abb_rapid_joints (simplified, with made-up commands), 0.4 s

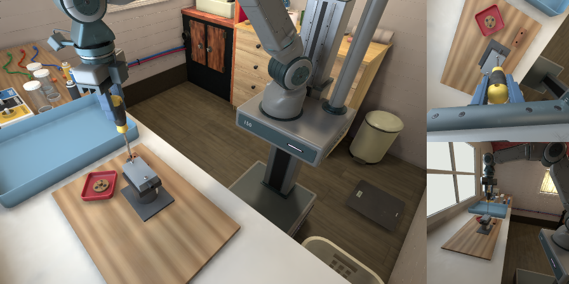R joints 26 30 18 74 -9 77 -128, 612 -139 306, 0 0 -100, -86 -51 0, 29. Torso joints 528. Camera 793 328 616, -54 -50 -67, -68 74 0
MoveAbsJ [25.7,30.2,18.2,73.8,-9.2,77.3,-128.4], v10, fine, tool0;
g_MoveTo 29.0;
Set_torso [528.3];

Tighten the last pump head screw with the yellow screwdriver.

MoveAbsJ [26.9,30.5,19.6,74.5,-10.1,76.5,-136.0], v20, fine, tool0;
g_MoveTo 19.9;
